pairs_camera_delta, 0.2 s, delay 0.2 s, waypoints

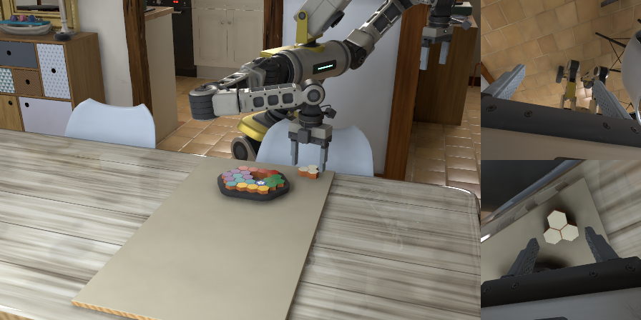R 191 11 1441, 0 92 40, 82 23 -52, 75. L 639 -321 1695, 1 91 40, -75 27 -60, 110. Base. Camera 645, -1 -91 -40

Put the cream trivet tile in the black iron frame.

R: position x=+1 y=+12 z=+5 | L: rotation rx=+0.0 ry=+0.3 rz=+0.1 | base forward=+0 left=+0 turn_left=+0.0
